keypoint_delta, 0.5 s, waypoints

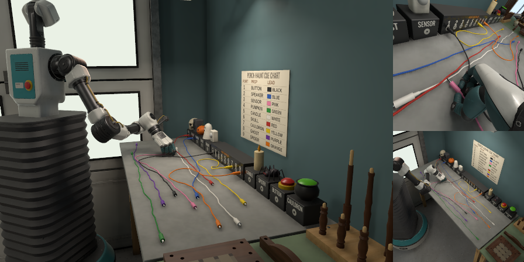R -144 425 1517, 18 97 16, 66 0 -75, 3, tips 18 33 105, 18 59 106, 7 44 67, -9 41 59, -21 40 54. Base. Camera 419, 0 19 98, 100 2 0

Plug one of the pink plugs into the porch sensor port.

R501500507507500498505500482t500496500i500504500m500500501r500500502l500500501 B500500500
